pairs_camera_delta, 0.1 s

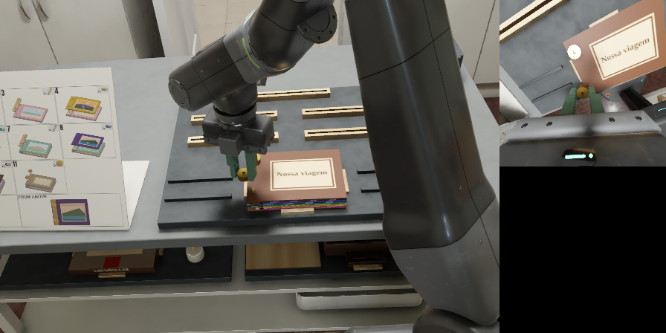R -11 9 879, 8 72 69, 93 19 -31, 22. Base. Camera 1586, -8 -72 -69

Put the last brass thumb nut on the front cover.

position x=+7 y=+1 z=-4 rotation rx=-1.9 ry=-16.5 rz=-15.9 grip=-22 | base forward=+0 left=+0 turn_left=+0.0
